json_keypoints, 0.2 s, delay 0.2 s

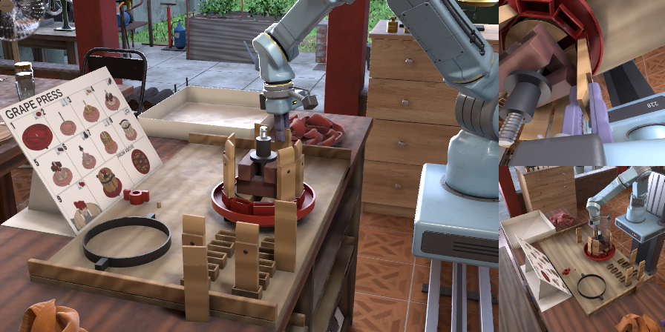R 488 54 175, -10 3 -99, -31 -95 0, 8. Base. Camera 167 1302 621, 28 -88 -37, -95 -30 0
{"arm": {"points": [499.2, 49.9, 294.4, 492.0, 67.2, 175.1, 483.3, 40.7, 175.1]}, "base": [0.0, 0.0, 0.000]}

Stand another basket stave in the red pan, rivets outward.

{"arm": {"points": [499.3, 49.9, 288.3, 490.9, 63.7, 168.9, 484.5, 44.1, 168.9]}}
